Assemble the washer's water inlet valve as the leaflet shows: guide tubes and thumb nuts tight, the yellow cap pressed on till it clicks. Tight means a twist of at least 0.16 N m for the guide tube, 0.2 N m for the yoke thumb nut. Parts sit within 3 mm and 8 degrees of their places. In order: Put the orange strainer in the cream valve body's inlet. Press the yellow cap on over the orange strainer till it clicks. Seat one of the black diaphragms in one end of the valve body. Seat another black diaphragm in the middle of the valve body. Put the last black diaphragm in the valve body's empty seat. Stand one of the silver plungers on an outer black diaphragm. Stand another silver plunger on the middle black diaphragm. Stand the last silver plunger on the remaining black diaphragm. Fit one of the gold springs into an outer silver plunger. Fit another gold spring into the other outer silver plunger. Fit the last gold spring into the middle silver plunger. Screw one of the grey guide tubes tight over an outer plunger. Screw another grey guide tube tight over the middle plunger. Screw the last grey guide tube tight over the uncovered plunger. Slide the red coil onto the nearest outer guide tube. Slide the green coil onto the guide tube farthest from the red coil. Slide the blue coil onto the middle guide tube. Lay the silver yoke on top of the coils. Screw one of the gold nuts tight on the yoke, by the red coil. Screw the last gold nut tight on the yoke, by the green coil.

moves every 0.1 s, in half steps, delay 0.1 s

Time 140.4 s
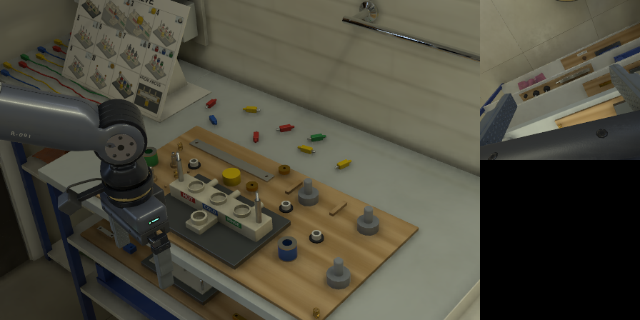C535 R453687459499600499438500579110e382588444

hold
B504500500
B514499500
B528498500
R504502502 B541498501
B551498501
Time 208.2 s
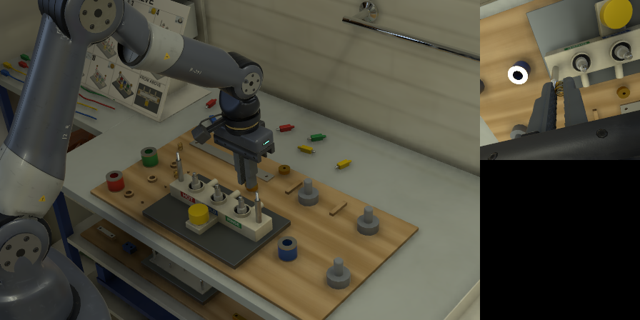C535 R490713541500600500427500568011e440600499

R484538529
R493526510
hold
hold
R500498498
hold
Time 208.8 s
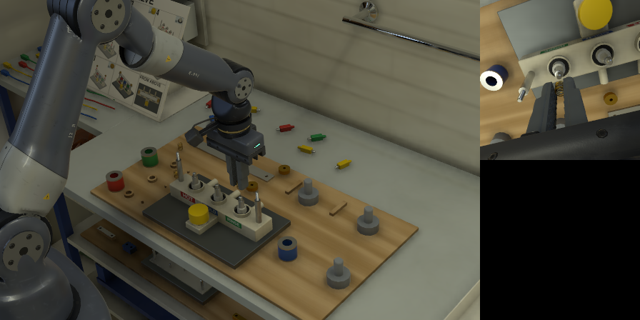C535 R487719547500600500427500568011e441603505

hold
R500500498
R500500496
hold
R500498498
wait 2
R500514498
R498528498
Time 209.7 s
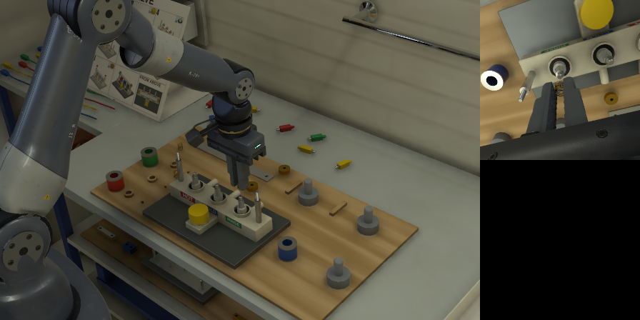C535 R487719547500600500427500568011e442603505

R498526498
R498518498
R500514498
R500514498
R500508498
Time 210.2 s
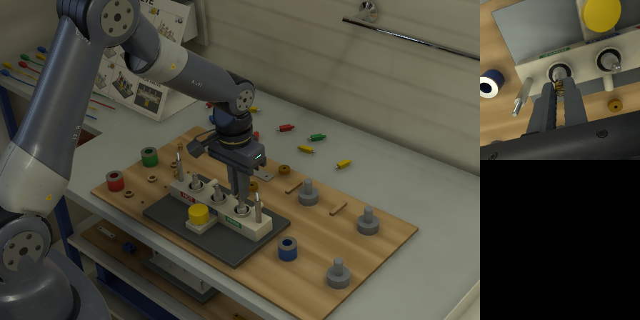C535 R487726547500600500427500568011e444606507

hold
hold
R500500498500500500509
hold
hold
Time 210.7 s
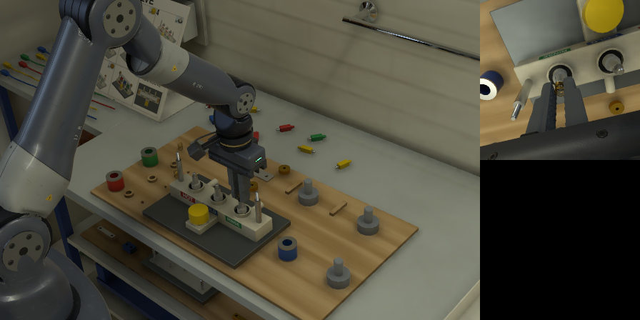C535 R487727546500600500427500568016e445606508

hold
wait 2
R500488498
R498478500
R493468512
R486466527
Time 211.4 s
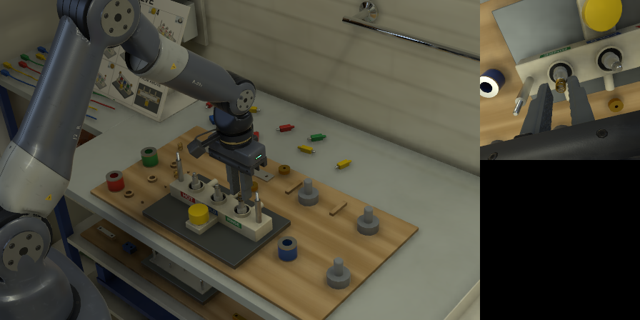C535 R487724547500600500427500568020e444605507

R473480553
R462500576500500500512
R457512586
R457518590
R457520590
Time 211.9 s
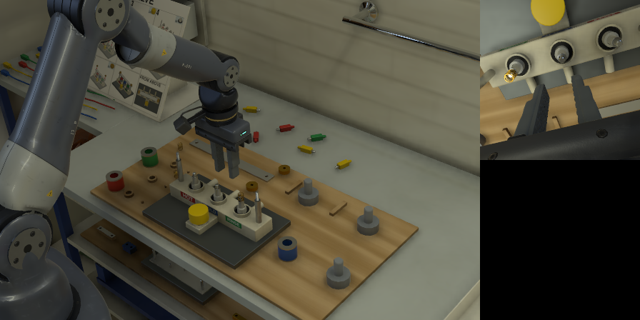C535 R479721563500600499427501568032e439607514

R455520588
R455520590
R457520588
R457522588
R457520588
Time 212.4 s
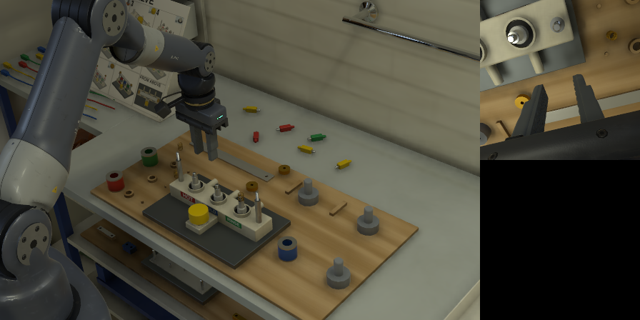C535 R467727588501600499427501568032e435617530

R457520590
R457520590502500502500
R457522588
R459522582
R466526566
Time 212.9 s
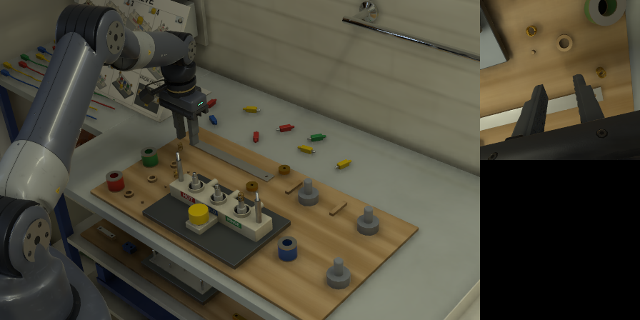C535 R455734613500600499427500568032e430634544

R477528545
R489518521
hold
hold
R500498498
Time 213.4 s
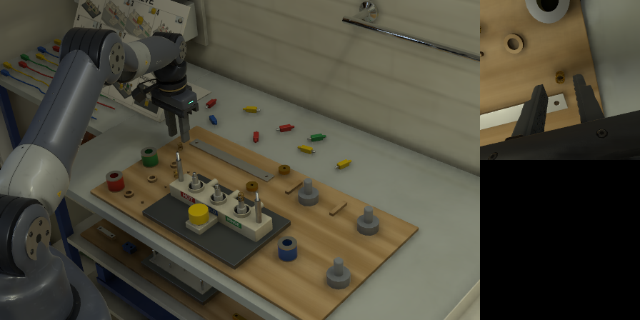C535 R450739624500600499427500568032e427646551

R500502498500500500491
R500518498
R498534498
R498532498
R500518498
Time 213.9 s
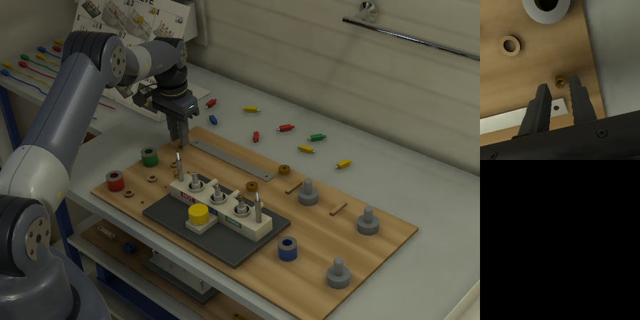C535 R450744624500600499427500568023e427649552

R500504498
hold
R498498498502500500486
hold
hold
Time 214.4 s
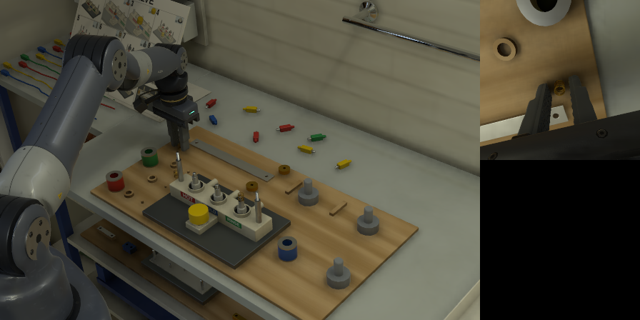C535 R450746624500600500427500568022e427650552

hold
hold
hold
R500486498500500500497
R500472494
R505454480
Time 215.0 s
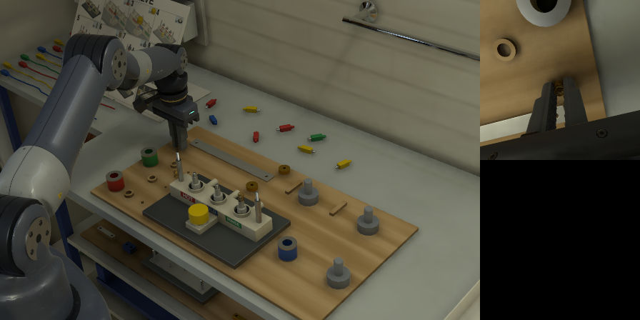C535 R450745624500600500427500568011e427649552

R510444461
R514442437
R519446419
R521448413
R521448411
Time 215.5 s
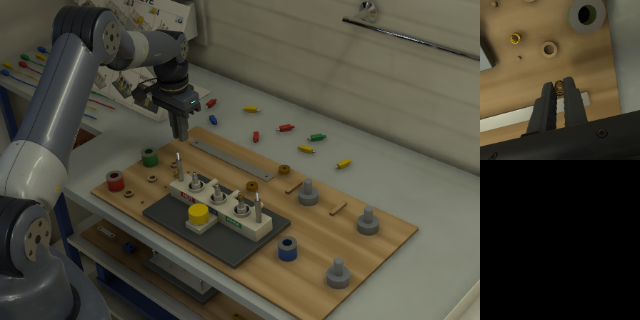C535 R453732612500600501427499568011e428631543

R519450411
R519450411
R519450413
R521454411498500498500
R521472411
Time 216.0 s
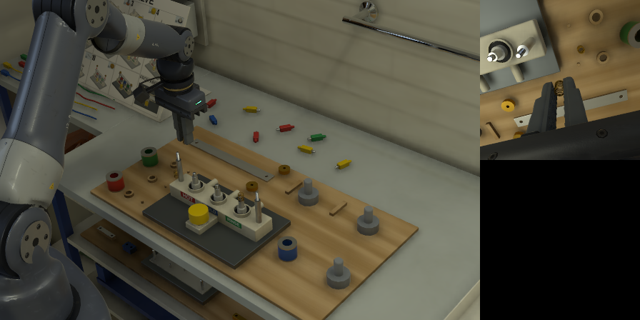C535 R458718588500600501427499568011e429611525

R519492415
R513516439
R508530464
R503522484
hold
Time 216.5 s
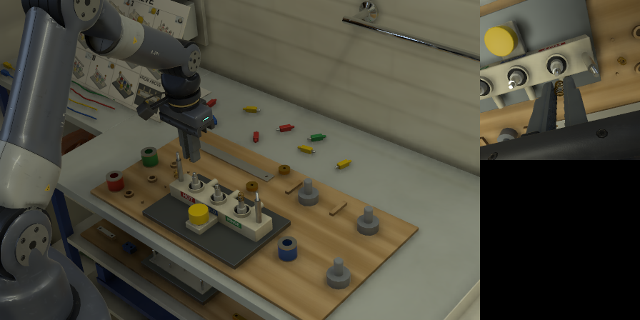C535 R463719570500600500427500568011e430604516

R500500498
hold
R500502498
R500514498
R500528498
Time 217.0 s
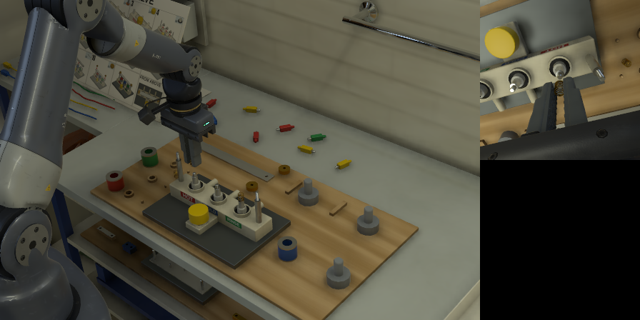C535 R463720569500600500427500568011e430604516

R500526498
R500516498
R500514498
R500514498
hold
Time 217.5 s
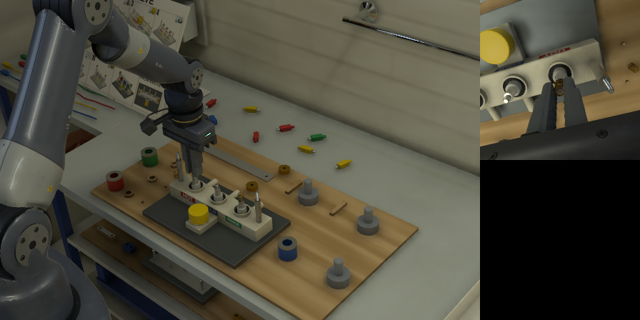C535 R463726569500600500427500568011e432607519

R500500498
hold
hold
R500500498500500500509
hold
hold
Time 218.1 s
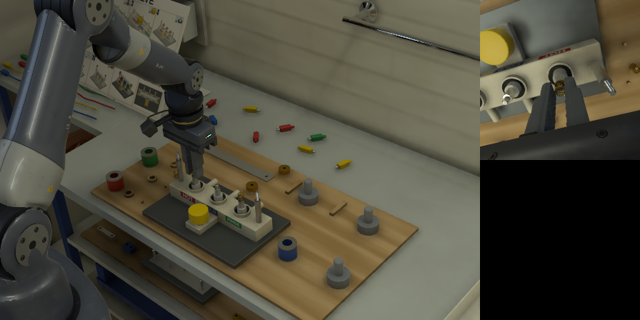C535 R463727569500600500427500568018e432607519

hold
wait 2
R500488498
R500476500
R498454500
R496440506
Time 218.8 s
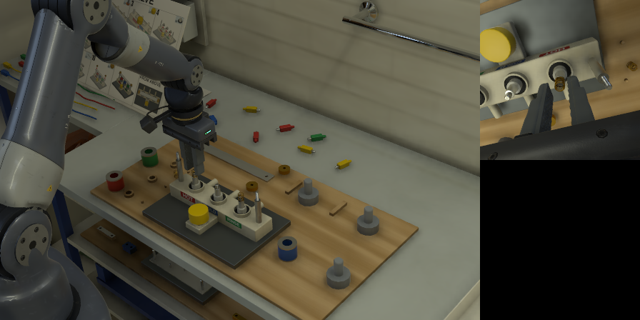C535 R463724569500600500427500568020e432606518

R487448523
R477466545500500502512
R469486560
R466506566
R467536562
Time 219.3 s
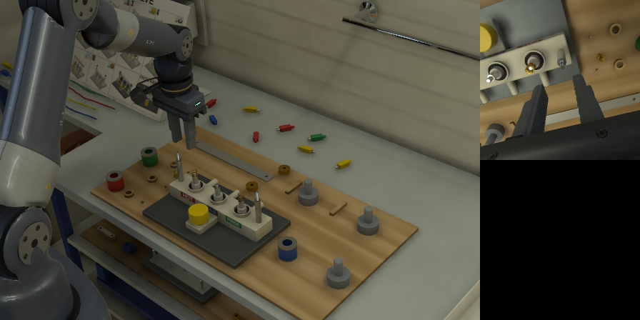C535 R457714580500600500427500568032e427605519

R471562554
R475578547
R480584541
R484576531
R489560517
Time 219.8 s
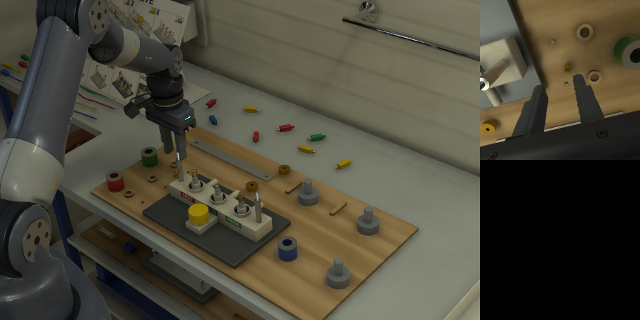C535 R450733594500600499427500568032e427618534

R494534508
hold
hold
hold
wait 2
R500518498500500500491
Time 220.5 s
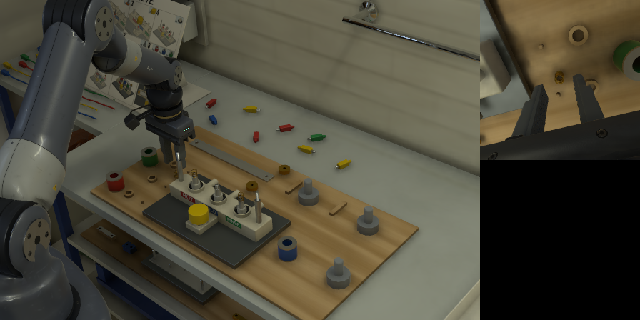C535 R449739596500600500427500568032e428624538

R500536496
R500534496
R500518498
hold
hold
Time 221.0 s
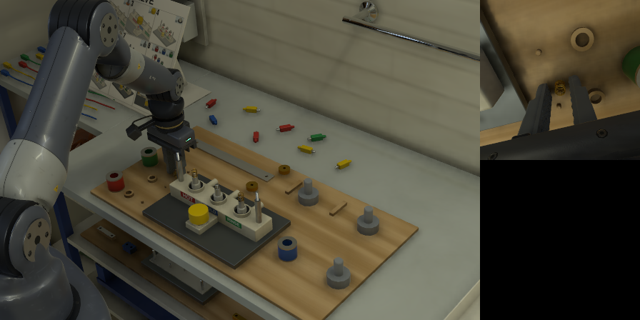C535 R449746596500600500427500568023e429628541

R500498498502500500486
hold
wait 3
R500498498500500500497
hold
hold
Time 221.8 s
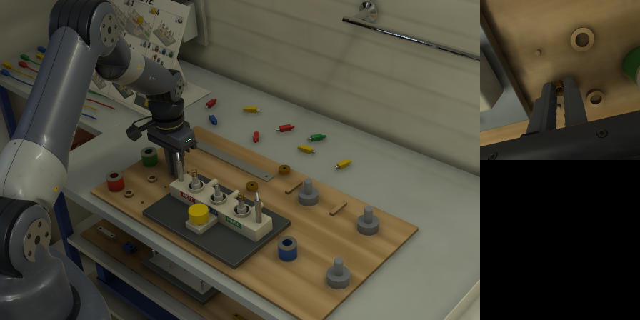C535 R449746596500600500427500568011e429628541

R500486498
R502472496
R507448486
R513428475
R524418461
